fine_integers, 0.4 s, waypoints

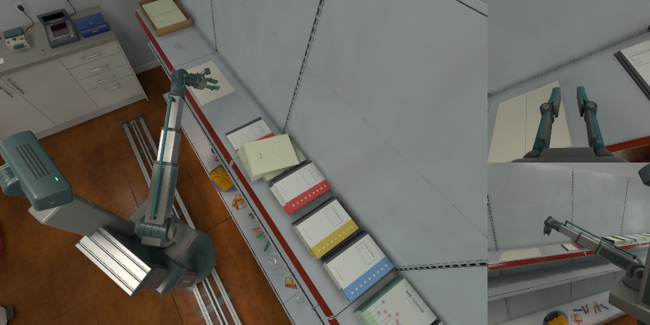R 830 208 193, 72 -37 -58, -60 -75 -27, 28. Base. Camera 93 -460 1115, 39 25 -89, 55 -83 1
82952,20835,19251,25237,-10812,14023,2823,0,0,0

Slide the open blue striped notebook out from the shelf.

91035,35761,16305,25525,-7362,13507,2824,3,9,-1
